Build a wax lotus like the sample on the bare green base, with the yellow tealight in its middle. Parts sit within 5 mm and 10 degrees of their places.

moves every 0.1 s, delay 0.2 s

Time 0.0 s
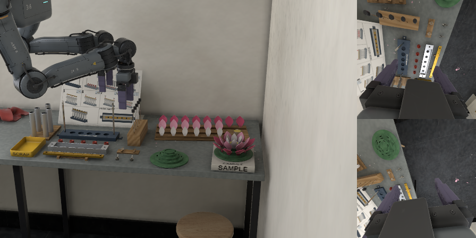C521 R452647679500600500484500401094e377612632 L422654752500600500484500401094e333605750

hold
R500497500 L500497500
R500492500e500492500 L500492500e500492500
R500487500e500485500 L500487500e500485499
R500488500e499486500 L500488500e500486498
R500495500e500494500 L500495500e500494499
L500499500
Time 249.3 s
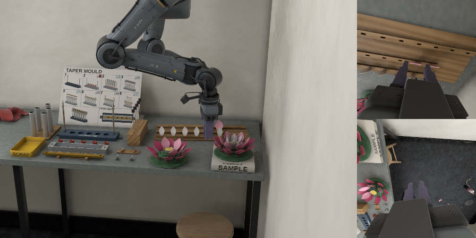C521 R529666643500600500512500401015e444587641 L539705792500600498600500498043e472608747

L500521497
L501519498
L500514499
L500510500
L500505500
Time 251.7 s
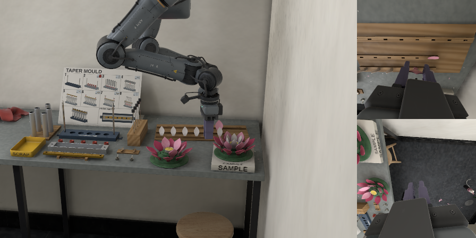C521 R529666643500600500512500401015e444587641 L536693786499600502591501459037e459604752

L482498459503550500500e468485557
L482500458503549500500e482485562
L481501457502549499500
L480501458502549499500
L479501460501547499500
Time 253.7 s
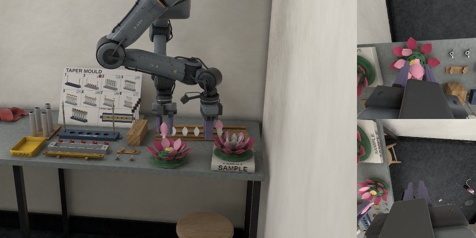C521 R529666643500600500512500401015e444587640 L487691709501598480412510547037e482601802

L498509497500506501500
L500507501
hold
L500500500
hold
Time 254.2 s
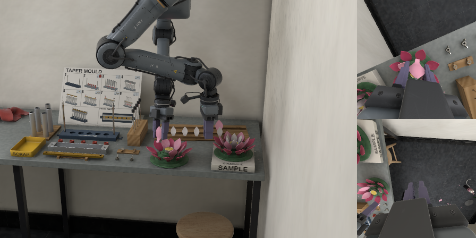C521 R529666643500600500512500401015e444587640 L484694706495598479425510565037e483603799

hold
L501500500502500497500
L503501502505499495500
L505502504509498492500
L506504507512498489500
L507507508513498487500
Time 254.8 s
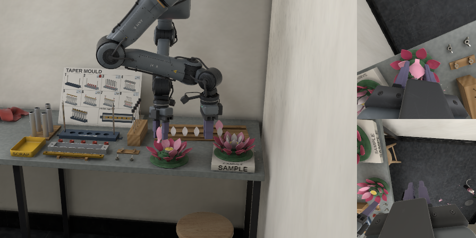C521 R529666643500600500512500401015e444587640 L485694707503599487424511565037e487604797

L507511508513498487500
L505516505513498488500
L503518503512498489500
L501518500509499491500
L500517499506499494500
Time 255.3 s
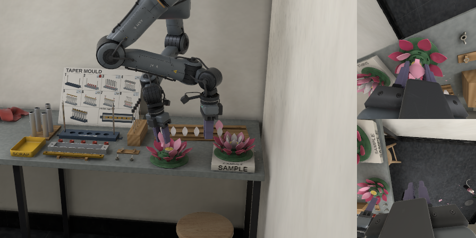C521 R529666643500600500512500401015e444587640 L488701710525596510425513565037e500609777

L499515499
L499512500501500500500
L500508501
L500505500
hold
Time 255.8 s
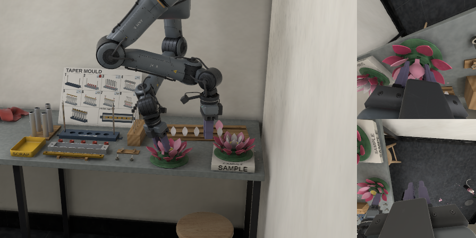C521 R529666643500600500512500401015e444587640 L488709710530594516425513565037e497610770

hold
hold
L500503500
L500505501
L500504500
L500503500
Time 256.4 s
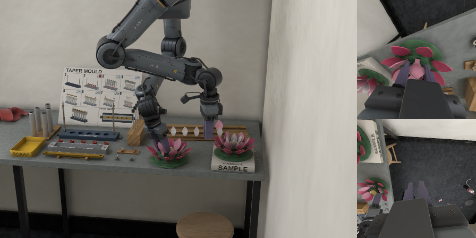C521 R529666643500600500512500401015e444587640 L488710710530594516425513565037e496610770

L500502500
L500501501
L501501502
hold
L501501503
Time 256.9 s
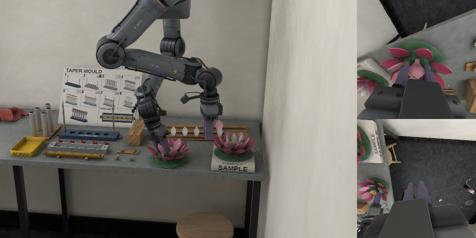C521 R529666643500600500512500401015e444587640 L488711710530594516425513565037e495610770

L500501502
L498501501
hold
hold
L499500501
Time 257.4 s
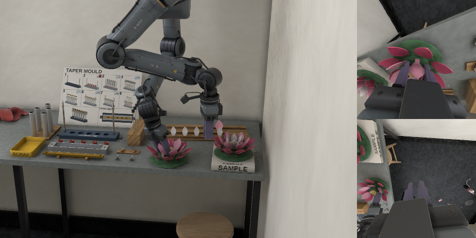C521 R529666643500600500512500401015e444587640 L488711711531594516425513565037e495610770

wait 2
L499501499507500500500
L499502497513500499500
L499502496513499499500
L500502497511499499500
L500502499508500498500
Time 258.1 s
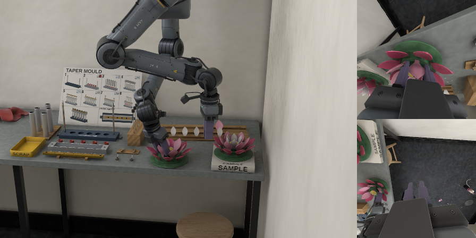C521 R529666643500600500512500401015e444587640 L488712710531590529425505566037e492611761

L500501499504500498500
L500501499501500499500
hold
hold
hold
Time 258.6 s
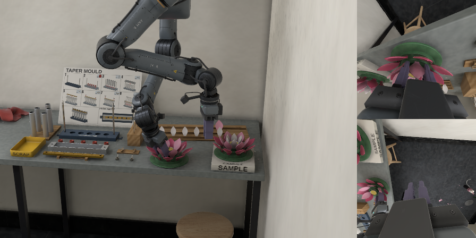C521 R529666643500600500512500401015e444587640 L487713709533587536425501566037e490610755

L501500500500500500510
L501500500500500500504
L500500500
Le508499501
Le513499502
Le513500501
Le511500500
hold
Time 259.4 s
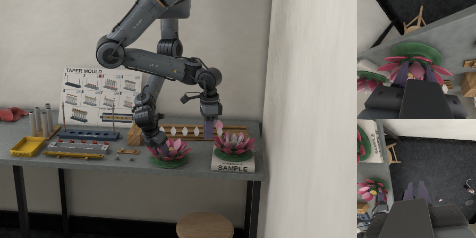C521 R529666643500600500512500401015e444587641 L488713709534587536425502566041e494610756

L500500500e508499497
Le509499495
hold
Le505499493
Le506499489
